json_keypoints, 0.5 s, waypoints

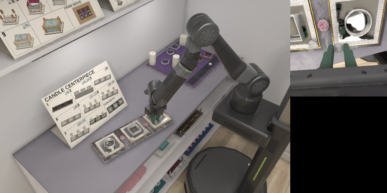R 391 335 69, 0 0 -100, -23 -97 0, 20. Base. Camera -157 1075 1107, 47 -56 -68, -77 -64 -1
{"arm": {"points": [391.4, 335.5, 189.2, 395.8, 354.9, 69.2, 386.4, 316.0, 69.2]}, "base": [0.0, 0.0, 0.000]}

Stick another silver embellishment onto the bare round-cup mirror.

{"arm": {"points": [391.5, 333.6, 189.2, 394.8, 348.2, 69.2, 387.8, 319.1, 69.2]}, "base": [0.0, 0.1, 0.000]}
